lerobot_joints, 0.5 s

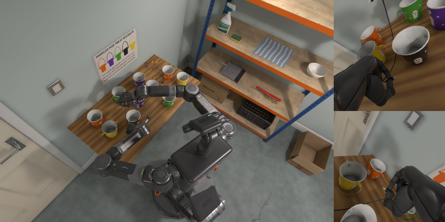R joints 91 7 -88 66 76 -43 18, 604 130 1013, 13 18 -98, 66 72 22, 0, tips 18 36 106, 19 54 108, 6 45 63, -11 43 56, -22 42 51. L joints 76 40 -92 119 36 -93 108, 451 150 879, 3 -6 -100, -90 -44 0, 0, tips 18 -36 106, 19 -54 109, 6 -45 63, -10 -42 56, -22 -42 51. Torso joints 301. Base. Camera -107 375 2143, 38 -36 -85, -60 -80 7
{"right_j1.pos": 90.8, "right_j2.pos": 6.8, "right_j3.pos": -87.6, "right_j4.pos": 66.3, "right_j5.pos": 76.0, "right_j6.pos": -43.0, "right_j7.pos": 17.7, "right_grip.pos": 0, "right_thumb_x.pos": 17.9, "right_thumb_y.pos": 35.6, "right_thumb_z.pos": 106.5, "right_index_x.pos": 19.1, "right_index_y.pos": 53.7, "right_index_z.pos": 108.4, "right_middle_x.pos": 6.3, "right_middle_y.pos": 44.7, "right_middle_z.pos": 63.0, "right_ring_x.pos": -10.5, "right_ring_y.pos": 43.3, "right_ring_z.pos": 55.7, "right_little_x.pos": -22.3, "right_little_y.pos": 42.0, "right_little_z.pos": 50.6, "left_j1.pos": 75.9, "left_j2.pos": 40.4, "left_j3.pos": -92.4, "left_j4.pos": 119.4, "left_j5.pos": 36.4, "left_j6.pos": -92.9, "left_j7.pos": 108.0, "left_grip.pos": 0, "left_thumb_x.pos": 17.6, "left_thumb_y.pos": -36.2, "left_thumb_z.pos": 105.8, "left_index_x.pos": 18.9, "left_index_y.pos": -53.8, "left_index_z.pos": 108.9, "left_middle_x.pos": 6.5, "left_middle_y.pos": -44.9, "left_middle_z.pos": 63.1, "left_ring_x.pos": -10.0, "left_ring_y.pos": -42.1, "left_ring_z.pos": 56.4, "left_little_x.pos": -21.8, "left_little_y.pos": -41.5, "left_little_z.pos": 51.0, "t1.pos": 300.6, "forward.pos": 0.0, "left.pos": 0.0, "turn_left.pos": 0.0}

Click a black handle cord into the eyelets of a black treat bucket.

{"right_j1.pos": 91.0, "right_j2.pos": 25.8, "right_j3.pos": -85.5, "right_j4.pos": 88.9, "right_j5.pos": 66.8, "right_j6.pos": -41.4, "right_j7.pos": 34.6, "right_grip.pos": 0, "right_thumb_x.pos": 18.9, "right_thumb_y.pos": 48.6, "right_thumb_z.pos": 100.3, "right_index_x.pos": 22.2, "right_index_y.pos": 38.8, "right_index_z.pos": 96.4, "right_middle_x.pos": 6.3, "right_middle_y.pos": 44.5, "right_middle_z.pos": 63.1, "right_ring_x.pos": -10.7, "right_ring_y.pos": 43.5, "right_ring_z.pos": 55.6, "right_little_x.pos": -22.0, "right_little_y.pos": 42.0, "right_little_z.pos": 50.5, "left_j1.pos": 87.0, "left_j2.pos": 49.4, "left_j3.pos": -82.5, "left_j4.pos": 124.8, "left_j5.pos": 52.7, "left_j6.pos": -88.1, "left_j7.pos": 90.5, "left_grip.pos": 0, "left_thumb_x.pos": 18.9, "left_thumb_y.pos": -48.8, "left_thumb_z.pos": 98.8, "left_index_x.pos": 21.6, "left_index_y.pos": -39.8, "left_index_z.pos": 99.1, "left_middle_x.pos": 6.5, "left_middle_y.pos": -44.4, "left_middle_z.pos": 63.4, "left_ring_x.pos": -10.1, "left_ring_y.pos": -42.3, "left_ring_z.pos": 56.1, "left_little_x.pos": -21.5, "left_little_y.pos": -41.5, "left_little_z.pos": 51.0, "t1.pos": 299.5, "forward.pos": -0.1, "left.pos": 0.0, "turn_left.pos": 0.0}
